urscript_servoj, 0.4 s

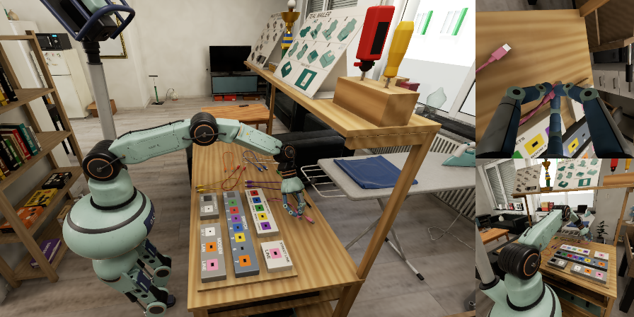R joints 0 64 50 -40 59 154, 711 -139 929, 14 -55 -82, -72 -63 30, 6, tips 0 -13 145, 6 3 142, -11 7 145. Torso joints 315. Base. Camera 353 -772 1580, 14 85 -50, 99 -16 0
servoj([0.0002, 1.1174, 0.8659, -0.7006, 1.0339, 2.6909])
rq_move(244)
set_thumb([0.000, -0.013, 0.145])
set_index([0.006, 0.003, 0.142])
set_middle([-0.011, 0.007, 0.145])
set_torso([0.315])
set_base([0.000, 0.000, 0.0000])

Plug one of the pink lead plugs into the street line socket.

servoj([0.2333, 1.0677, 0.7866, -0.1147, 1.2035, 2.2824])
rq_move(255)
set_thumb([0.000, 0.000, 0.138])
set_index([-0.004, -0.002, 0.136])
set_middle([0.005, -0.006, 0.133])
set_base([0.000, 0.000, 0.0003])
